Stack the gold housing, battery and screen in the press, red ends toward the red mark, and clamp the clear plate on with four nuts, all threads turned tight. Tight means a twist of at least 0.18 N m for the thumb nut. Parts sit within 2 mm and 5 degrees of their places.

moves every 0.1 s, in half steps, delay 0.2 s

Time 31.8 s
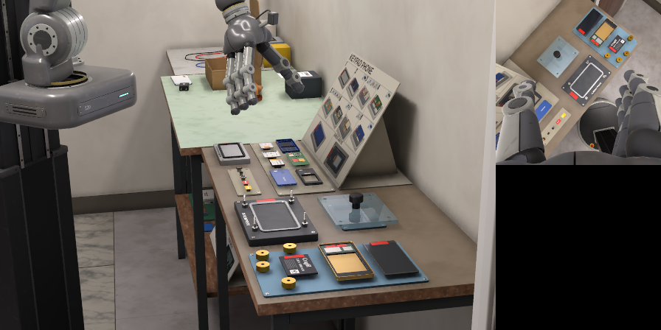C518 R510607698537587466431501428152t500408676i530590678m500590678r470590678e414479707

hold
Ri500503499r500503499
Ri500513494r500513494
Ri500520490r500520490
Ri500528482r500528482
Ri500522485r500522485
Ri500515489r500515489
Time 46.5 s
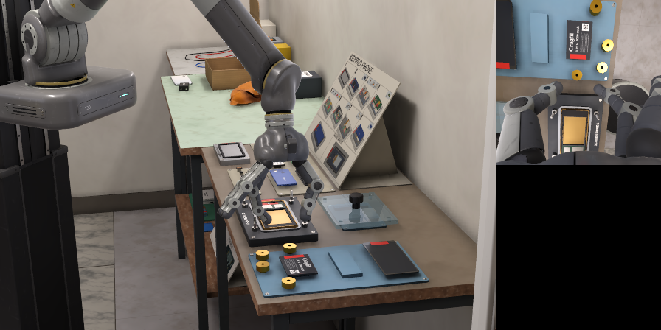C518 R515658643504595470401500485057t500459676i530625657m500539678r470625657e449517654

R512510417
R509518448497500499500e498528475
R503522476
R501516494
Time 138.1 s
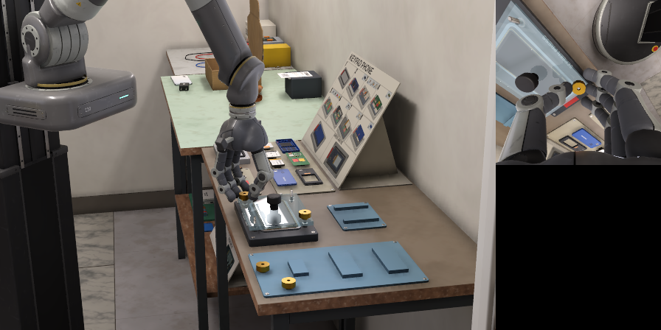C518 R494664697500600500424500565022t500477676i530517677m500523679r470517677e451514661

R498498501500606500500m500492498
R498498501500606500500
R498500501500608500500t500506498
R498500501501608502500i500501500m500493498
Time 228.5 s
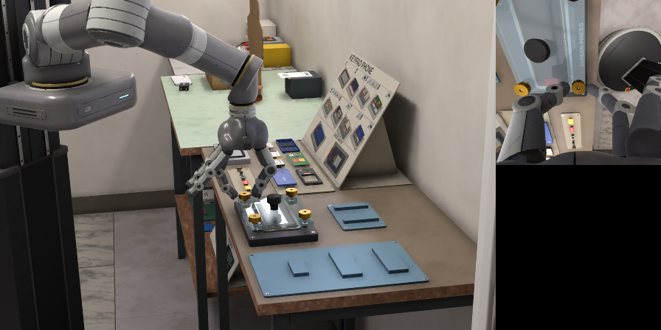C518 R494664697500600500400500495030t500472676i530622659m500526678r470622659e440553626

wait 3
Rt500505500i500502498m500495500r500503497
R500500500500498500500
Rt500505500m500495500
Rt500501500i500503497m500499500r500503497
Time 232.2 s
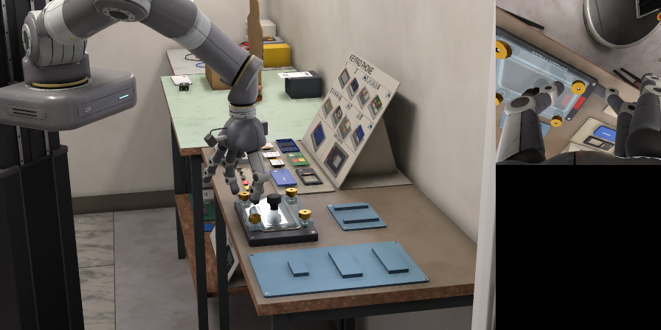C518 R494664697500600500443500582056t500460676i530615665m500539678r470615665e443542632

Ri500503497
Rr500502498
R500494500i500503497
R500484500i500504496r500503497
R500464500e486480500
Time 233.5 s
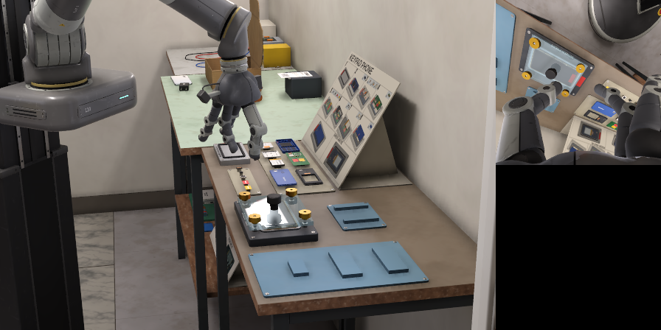C518 R494636697509600499443506582059t500458676i530621660m500540678r470622659e428524634

R500492500e496496501
hold
Ri500503497
hold
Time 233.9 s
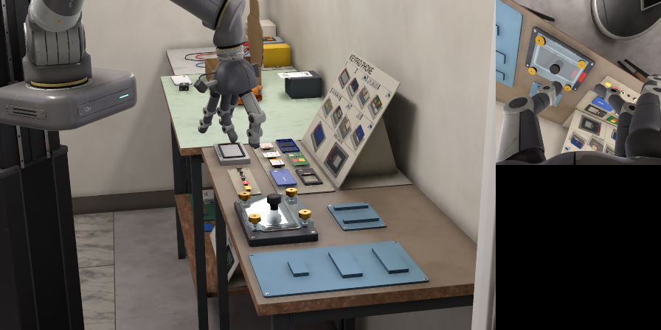C518 R494632697512599499443508582059t500458676i530620661m500540678r470622659e424520634

Ri500503497
Ri500503497
Ri500503497
Ri500503497
Ri500503497
hold
Ri500505496
Ri500506495
hold
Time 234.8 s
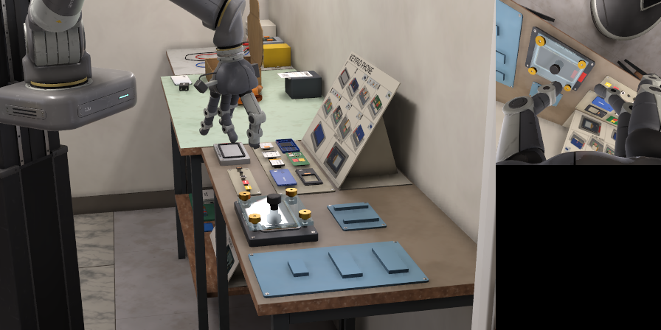C518 R494632697512599499443508582059t500458676i530615665m500540678r470622659e424520634

Ri500505496
Ri500505496
Ri500505496
Ri500503497
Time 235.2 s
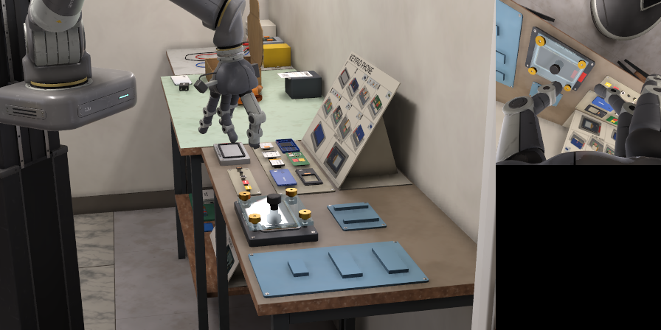C518 R494632697512599499443508582059t500458676i530620661m500540678r470622659e424520634

hold
hold
hold
hold
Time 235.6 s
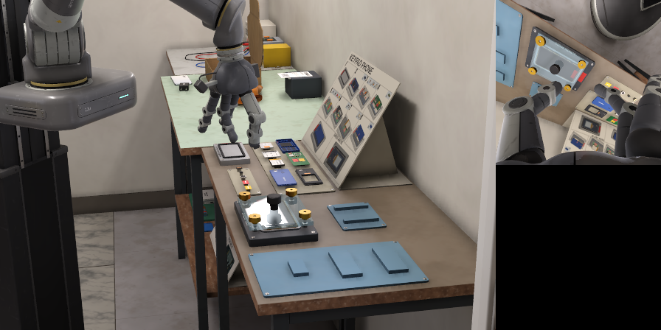C518 R494632697512599499443508582059t500458676i530622659m500540678r470622659e424520634

done
